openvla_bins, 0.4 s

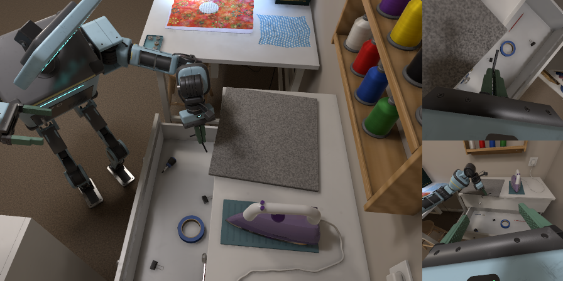R -473 -41 902, 94 10 32, 15 71 -69, 110. L -34 -5 1148, 13 82 55, -93 30 -22, 4. Camera 1333, 0 -58 -82

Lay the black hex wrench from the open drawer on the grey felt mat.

128 128 128 128 128 128 255 201 105 121 137 115 118 0
